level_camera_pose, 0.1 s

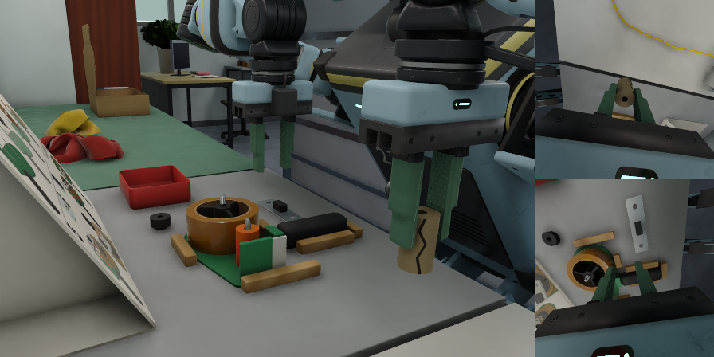R 8 172 657, 0 100 -1, 89 1 46, 36. L 130 147 347, -1 100 0, -88 -1 -47, 29. Base. Camera 279, 0 29 96, 100 -1 0
R502543414500600499589501546036 L533537337499600500412499453029 B500500500

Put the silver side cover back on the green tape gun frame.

R505544425500600500589500546036 L533537337499600500412499453000
